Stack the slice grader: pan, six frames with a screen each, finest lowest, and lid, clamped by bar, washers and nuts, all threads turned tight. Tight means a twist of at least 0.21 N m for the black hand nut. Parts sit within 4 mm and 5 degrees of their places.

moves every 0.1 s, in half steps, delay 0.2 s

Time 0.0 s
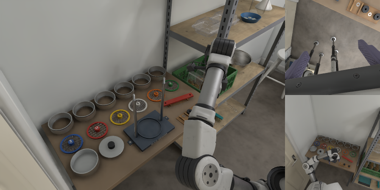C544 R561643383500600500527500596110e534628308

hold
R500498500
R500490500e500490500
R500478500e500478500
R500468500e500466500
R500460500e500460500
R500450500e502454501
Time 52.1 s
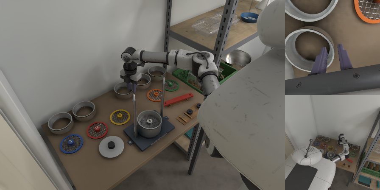C544 R483697464500600501583500445024e562625422

R500510500
hold
hold
R500500500499500502476
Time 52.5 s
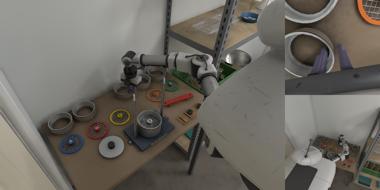C544 R483701464500600501583500445024e561628422

hold
hold
hold
hold
hold
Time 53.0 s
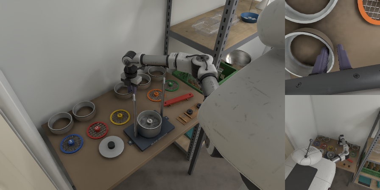C544 R483701464499600500583501445014e562628422

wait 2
R500486500
R500470500
R501440498
R502418492
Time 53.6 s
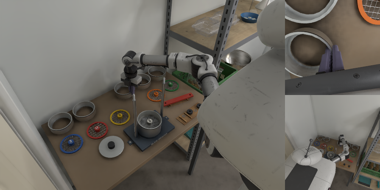C544 R483700464500600500583500445003e562627422

R509406475500500500500
R519408453
R527420433
R530432419
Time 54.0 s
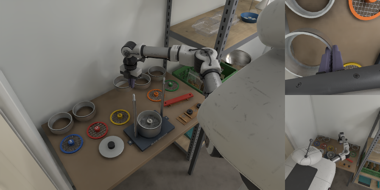C544 R484684461499600500583501445003e564619422

R533438413
R534438412498500499500
R532438411
R532440411
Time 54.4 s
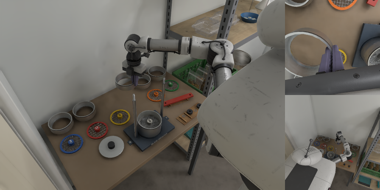C544 R490669445500600501583501445003e576609419

R537444411
R541450411
R549460409
R558472409
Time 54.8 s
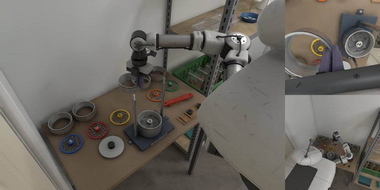C544 R497656426500600501584500445003e586600414

R565486410
R565502414
R557526428
R543550446
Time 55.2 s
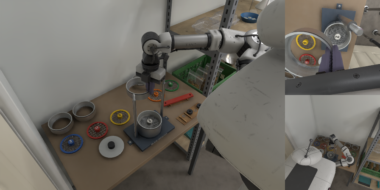C544 R508650406500600501584500445003e599595407

R524576468
R510590485
R503582495
R499564497
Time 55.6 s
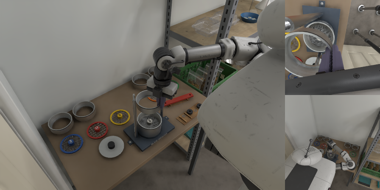C544 R518660395500600500583500445003e607599403

R501540498
R500522500
hold
R500502500
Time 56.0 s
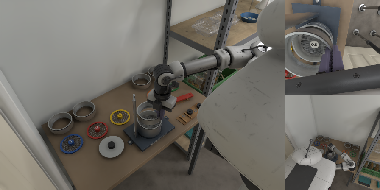C544 R518674394500600500584499445003e607605406

hold
hold
R500506500499500502500
R500512500496500503500
R499516502495500504500
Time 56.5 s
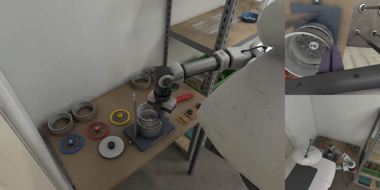C544 R518676394500600500584500445003e607606406

R499516502
R500514500
R500512500499500502500
R498510499
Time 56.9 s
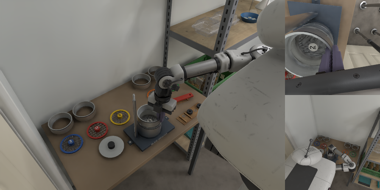C544 R518680394498600497583500445003e608609406

R499508497
hold
R501502498
hold
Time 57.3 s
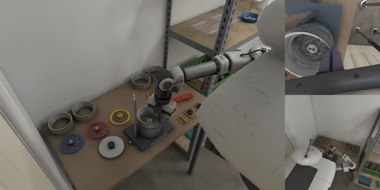C544 R518682394497600497583501445003e608610406

hold
R500502500499500497514
hold
hold
hold
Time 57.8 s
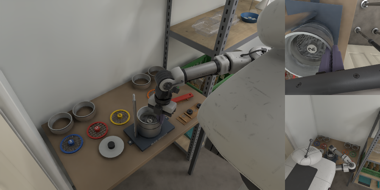C544 R518682394497600497583501445003e608610406

hold
hold
R500498500
R500488500
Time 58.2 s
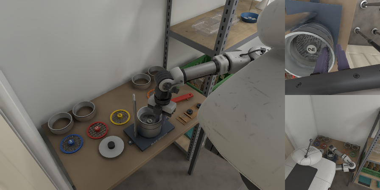C544 R518683394498600497583500445017e608610406

R502472501
R502446501
R500420500
R499404502
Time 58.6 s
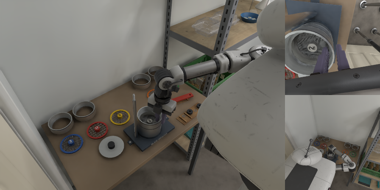C544 R518681394498600497583500445017e608609406

R495400504500504500500
R486414513500512500500
R474436522500522500529
R465462531498532499500e466494520
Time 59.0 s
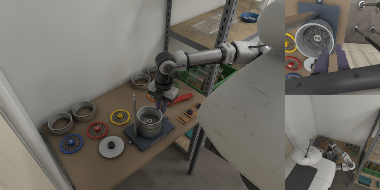C544 R518663394498600497583500445017e609601402

R460482535498536499500e460508528
R458496536501538498500e458496523
R458500536501538498500e459488517
R459500534502538501500e461508522
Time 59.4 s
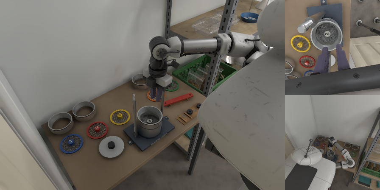C544 R511651400497600497569500428017e603598405

R457500534502538501500e459516526
R455500528500536500500
R455500521501536498500
R454500509501538498500e455490512
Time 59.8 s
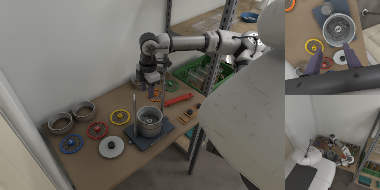C544 R502651408497600498546500411046e594598410

R453500502500538500500e453514520
R451502494500538500500e451512519
R450502487501538498500
R450504482503536499500e448492508
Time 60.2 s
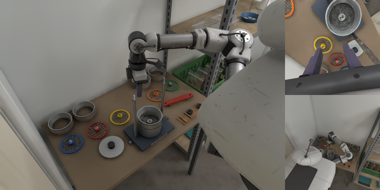C544 R492651410497600499519499402046e583598413

R450506482502536501500e447516514
R450510482500538500500e445518513
R450514482500538500500
R450516482500538500500
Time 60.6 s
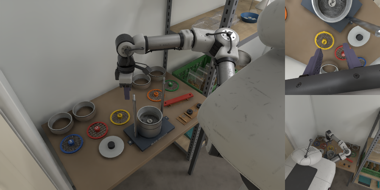C544 R483651407498600501495500400046e572598416

R452518483500538500500
R454520484500538500500
R455522482501536498500
R453522481500536500500
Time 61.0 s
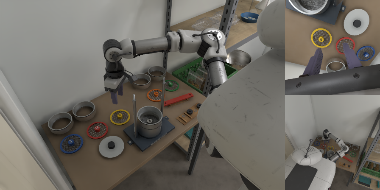C544 R470655403498600501464500407046e561598417

R452524483500538500500
R454524484500538500500
R455524482500538500500
R455524482500538500500
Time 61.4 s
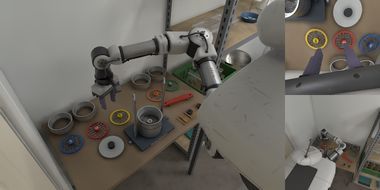C544 R460660400499600501439500421046e549597416

R452524483500536500500
R454524484500536500500
R454524484500538500500
R453524481500538500500
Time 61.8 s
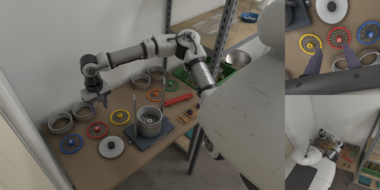C544 R450665396499600501419500441046e538598414

R453524481500538500500
R454524484500536500500
R454524484500536500500
R455524482500538500500
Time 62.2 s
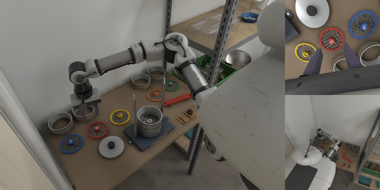C544 R440670393500600501406500466046e527600411

R453524481500538500500
R454524484500538500500
R454524484500538500500
R454524484500536500500
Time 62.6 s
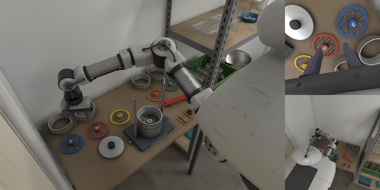C544 R430675389500600501400500493046e517603407

R453526481500536500500
R455536482500536500500
R458544484500534500500
R472552489502524501500
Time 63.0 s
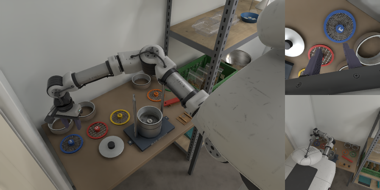C544 R420681386501600500402501521046e507607402

R483550493502512501500
R494538499499506502500
R498522499499502502500
R500510500
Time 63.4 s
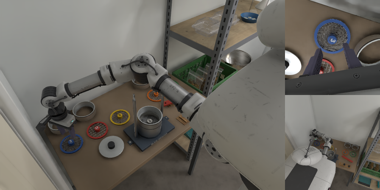C544 R414691383501600500408500539046e500613398

hold
hold
hold
R500512500
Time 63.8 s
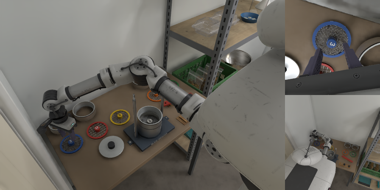C544 R413694383500600500408500540046e499614398

R501526498
R502536496
R502538496
R501532498
R500520500
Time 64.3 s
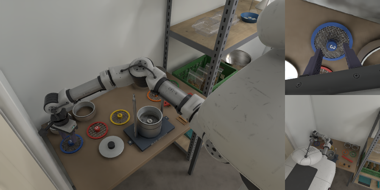C544 R413699383500600500408500539046e499617398

R500508500
hold
hold
R500500500500500500460
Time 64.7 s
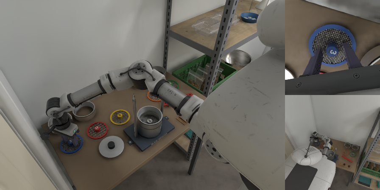C544 R413703382500600500408500540046e498619398

R500500500500500500460
R500500500500500500460
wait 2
R500500500500500500466
hold
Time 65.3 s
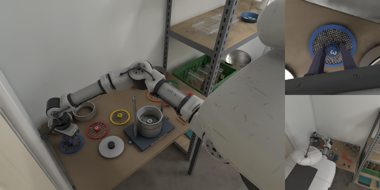C544 R413703382500600500408500539027e498619398

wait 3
R500488500
R502470501
R503446504500498500500
R508430507500494500500
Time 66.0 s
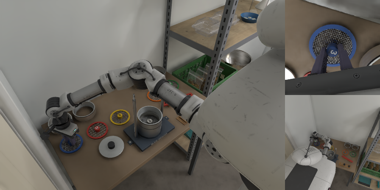C544 R413702382500600500408500539024e498619398

R524434511500486500500
R542448518500474500500
R555464525498466499500
R560474528498464499500
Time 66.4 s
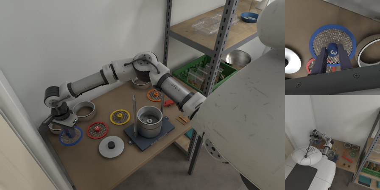C544 R417689384499600500405499532024e502611400

R562478529500462500500
R562480529500462500500
R561478531498462499500
R561480531498462499500
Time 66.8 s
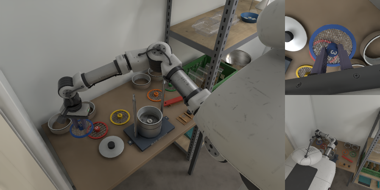C544 R430683390499600500400499505024e515606407

R562480529500462500500
R562478529500462500500
R562478529500462500500
R562480529500462500500
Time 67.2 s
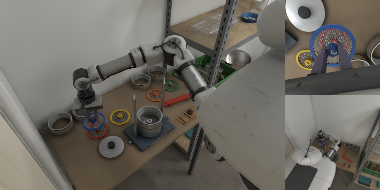C544 R444678396500600500403500477024e528603413

R562480529500462500500
R562478529498462499500
R562480529498462499500
R562482529500462500500
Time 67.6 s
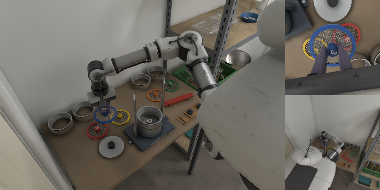C544 R457674403500600500413500450024e543600416

R562482529500462500500e570504506
R563484530500462500500
R563488532500462500500
R563492532500462500500
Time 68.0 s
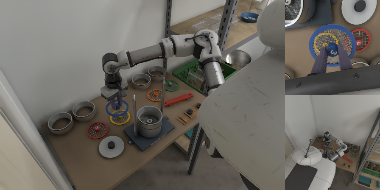C544 R470670409500600500431500427024e557600417

R562494529500462500500
R562496524500462500500
R560498512500462500500
R556500496500462500500
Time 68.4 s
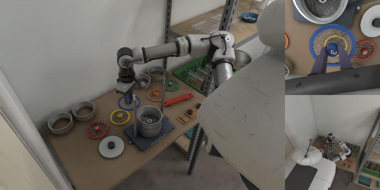C544 R484668415500600500455500411024e572601417

R553500481500462500500
R550500466500462500500
R548500453498462499500
R544500449498462499500
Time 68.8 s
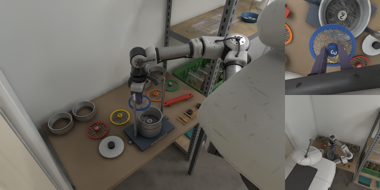C544 R496668413500600500482500402024e585602415

R538508455500468500500
R528516465500476500500
R516518479498486499500
R507516492
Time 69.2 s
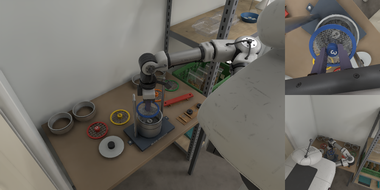C544 R505669403500600501507501400024e594603412

R501510498
hold
hold
R500504500500500504500
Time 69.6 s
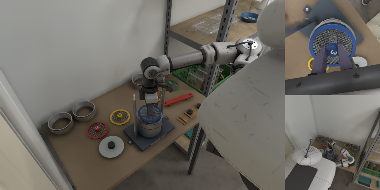C544 R506672401500600500511500401024e595605412

R500510500501500507500
R500514500
R501516498499500502500
R499518497499500502500
R500520500
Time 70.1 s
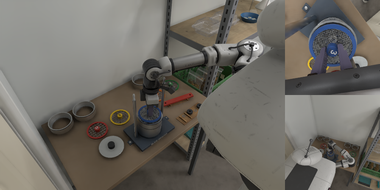C544 R506674401497600500511500401024e597607411

R500524500
R500528500
R500524500
R500516500
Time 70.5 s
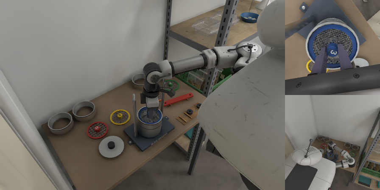C544 R506679401497600499511500401024e597609412

hold
hold
hold
R500500500500500500516
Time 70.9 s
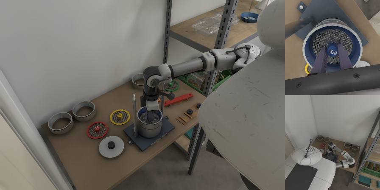C544 R506682401496600500511500401024e597611412

hold
hold
hold
hold
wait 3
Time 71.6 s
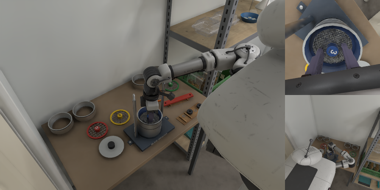C544 R506682401496600500511500401040e597611412

R500494500
R500480500
R499464502
R496448507500498500500
R484452516500492500484
R469472533500486500500
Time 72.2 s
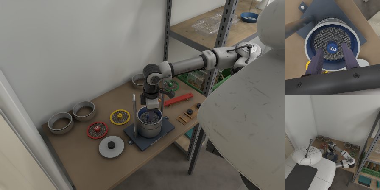C544 R506678401496600500511500401040e597609412

R446490546501478498500
R422498551501470498500
R405500544501466498500
R395502534500464500500
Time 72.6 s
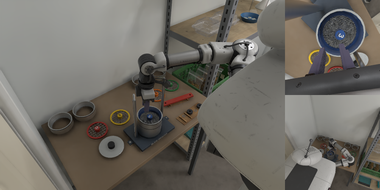C544 R500671408497600499522500402024e591607414

R389502524500464500500
R388502519503464499500
R387500516503464499500
R388500517502466501500
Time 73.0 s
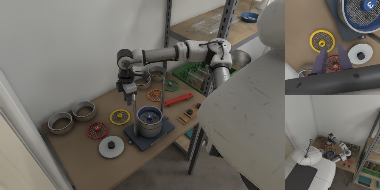C544 R478671416498600498546499411024e569610420

R388500519502466501500
R388500519502464501500
R393504517503466499500
R406514515502470501500
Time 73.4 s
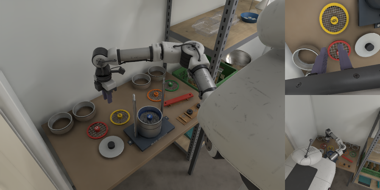C544 R454671420500600499567499426024e544612419

R428528511502478501500
R455542507504486502500
R477542506
R492532502502498501500
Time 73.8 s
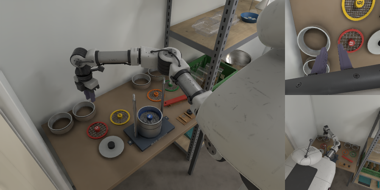C544 R434674423501600499582499442024e523616414

R497518501
hold
hold
hold
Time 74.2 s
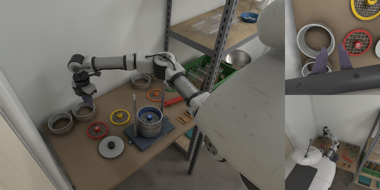C544 R431680423500600500583500445024e520620413

hold
Re499480497
Re496450491
R501500498e491438486
Re491442484
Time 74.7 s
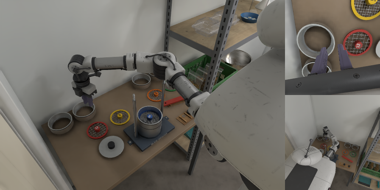C544 R431681423500600500583500445024e520618412

R502500501e488444480
Re484444475
Re483446473
R500500500e479452471
